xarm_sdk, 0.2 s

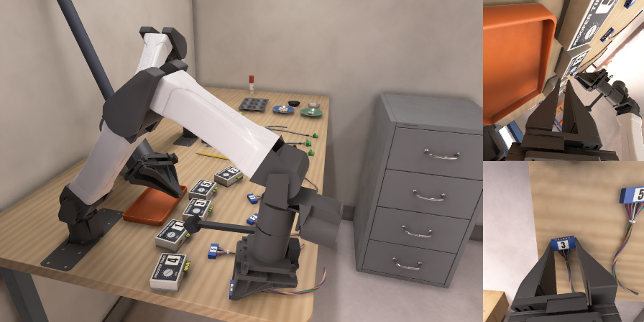R 415 -360 13, -11 -3 -99, -24 97 0, 35. L 211 -153 48, 68 -44 -58, 68 11 72, 11. Camera 526 -765 478, -22 86 -45, 97 25 1
right.set_servo_cartesian([414.9, -360.0, 12.7, -180.0, -6.8, -166.1])
right.set_gripper_position(393)
left.set_servo_cartesian([211.2, -152.8, 47.7, 128.8, 21.9, 73.9])
left.set_gripper_position(123)

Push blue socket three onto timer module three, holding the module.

right.set_servo_cartesian([415.1, -360.2, 12.7, -180.0, -6.9, -166.1])
right.set_gripper_position(280)
